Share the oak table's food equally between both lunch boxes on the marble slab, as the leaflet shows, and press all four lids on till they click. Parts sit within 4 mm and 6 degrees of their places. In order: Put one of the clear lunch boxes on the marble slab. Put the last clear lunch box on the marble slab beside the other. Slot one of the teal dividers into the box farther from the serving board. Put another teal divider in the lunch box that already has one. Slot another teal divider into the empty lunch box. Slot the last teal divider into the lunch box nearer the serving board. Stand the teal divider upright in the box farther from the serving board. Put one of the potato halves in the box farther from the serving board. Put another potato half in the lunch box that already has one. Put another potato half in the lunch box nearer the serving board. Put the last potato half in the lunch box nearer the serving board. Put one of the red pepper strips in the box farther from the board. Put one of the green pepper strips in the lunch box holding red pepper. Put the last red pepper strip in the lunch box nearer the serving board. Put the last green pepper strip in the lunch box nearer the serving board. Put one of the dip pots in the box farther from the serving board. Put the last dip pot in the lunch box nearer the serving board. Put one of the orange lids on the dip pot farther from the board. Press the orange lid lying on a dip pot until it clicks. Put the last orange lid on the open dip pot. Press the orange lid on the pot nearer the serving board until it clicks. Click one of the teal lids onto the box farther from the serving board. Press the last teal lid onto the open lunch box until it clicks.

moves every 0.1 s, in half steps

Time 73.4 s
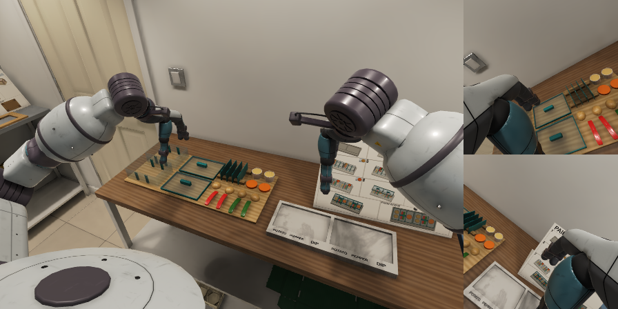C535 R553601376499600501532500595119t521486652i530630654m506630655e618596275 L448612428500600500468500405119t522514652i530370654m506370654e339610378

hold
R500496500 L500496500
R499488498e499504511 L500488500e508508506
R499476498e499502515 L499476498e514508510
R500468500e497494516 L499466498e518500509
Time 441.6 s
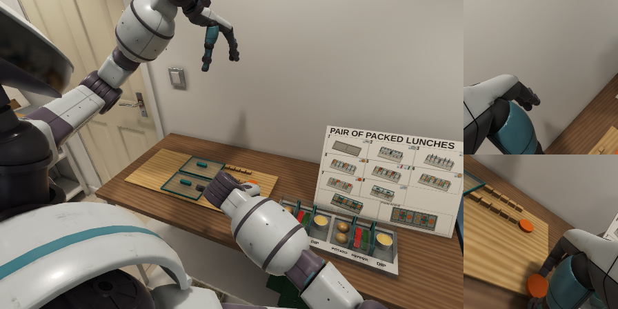C535 R507672407510599502561492579024t521527653i522589655m509554585e556639294 L489557471500600500433500426119t522514652i530370654m506370654e383576462

hold
R500498500m500500496
R500488500
R500476500i501491498m500501497
R500472500
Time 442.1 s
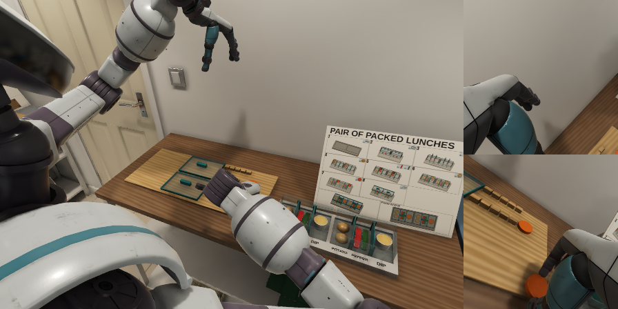C535 R507670407510600502561493579024t521527653i522589655m509555580e556638294 L490557471500600500433500426119t522514652i530370654m506370654e383576462

R500478500e508486509
Re506490506
hold
hold
hold
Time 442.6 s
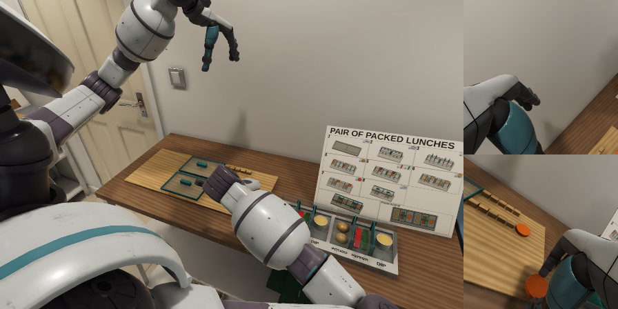C535 R507667407509600502561493579025t521526653i522588655m509556579e557636296 L490557471500600500433500426119t522514652i530370654m506370654e383576462

R511506522502488499500
R521514546503478501500
R529516557503472501500
R532514560503468501500e517474497
R535510563503466501500e521468499
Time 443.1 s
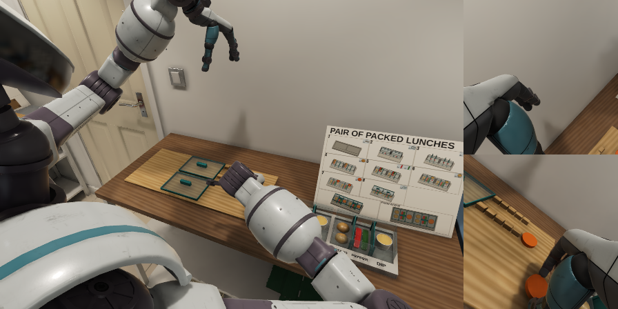C535 R513671419509599504543492590025t522526653i522588655m509555579e559633296 L490557471500600500433500426119t522514652i530370654m506370654e383576462

R536506565504464502500e520468502
R538502563504464502500e517470506
R540498562503464501500e516468511
R540500562503464501500e515466517
R538500563501462502500
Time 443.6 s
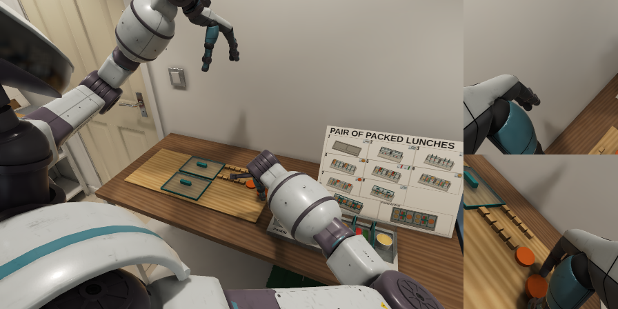C535 R522671436507599507512492599025t522526653i522588655m509556579e564624299 L489557471500600500433500426119t522514652i530370654m506370654e383576462

R538500563501462502500
R538500563502464503500
R538500563504464502500
R540498562503464501500
R536500560503466501500
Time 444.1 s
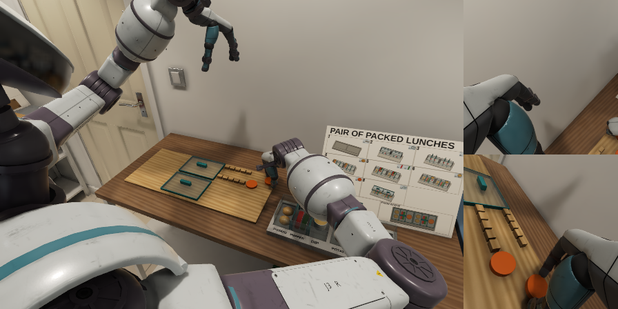C535 R532671452504600509478492597025t522526653i522588654m509556579e565615310 L489557471500600500433500426119t522514652i530370654m506370654e383576462

R533502555503470501500
R521506534501482502500e492488533
R508510514500492500500t500506499i501495499
Rt500502500i500498500
R502502499t500499500i500501500
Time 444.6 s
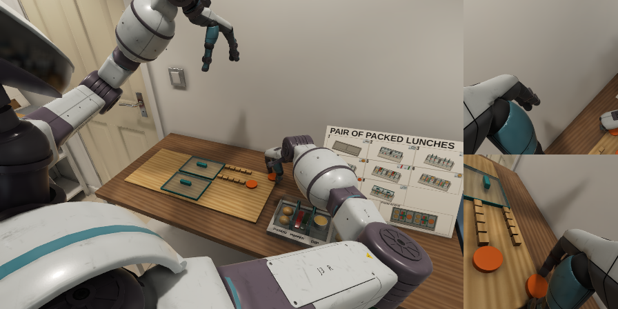C535 R535672458502600510467492594026t522526653i522589655m509556579e563612317 L489557471500600500433500426119t522514652i530370654m506370654e383576462

R502502499
Rt500499500
Rt500499500i500501500
Rt500498500i500502500
hold
hold
